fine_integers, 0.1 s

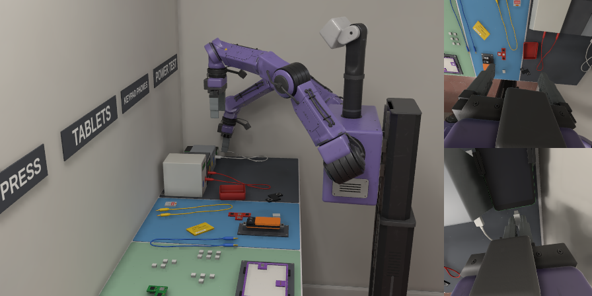R 591 -502 55, 17 1 -99, 8 -100 0, 11. L 507 -28 360, 0 0 -100, 0 -100 0, 94. Base. Camera 106 1688 814, 21 -92 -32, -98 -22 -2
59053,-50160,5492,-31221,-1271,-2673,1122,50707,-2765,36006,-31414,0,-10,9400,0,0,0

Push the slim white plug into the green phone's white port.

59205,-50092,5514,-31222,-1256,-2666,0,50715,-2758,35996,-31417,1,-7,9400,-2,0,-2
